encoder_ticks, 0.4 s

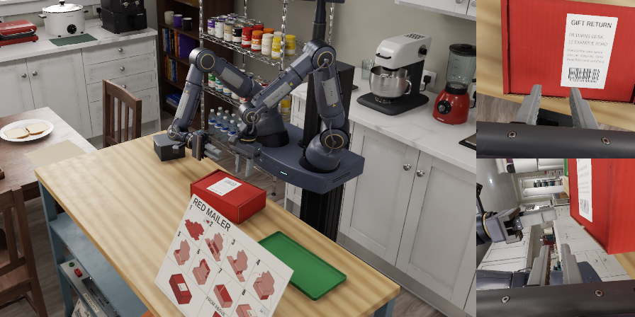R joints 4 48 -14 102 -116 -87 117, 421 -67 138, -15 98 -9, 1 -9 -100, 13. L joints -49 30 -31 109 -9 47 36, 423 83 135, 11 1 -99, 15 -99 0, 36. Torso joints 560. Base. Camera 1497 1282 1075, -58 -66 -48, -76 65 2
2098,2595,1888,3212,723,1053,3380,13,1488,2392,1695,3286,1944,2578,2453,36,560,0,0,2048

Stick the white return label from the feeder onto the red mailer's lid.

2116,2566,1873,3188,697,1009,3413,13,1487,2268,1657,3308,1891,2660,2418,36,560,0,0,2048
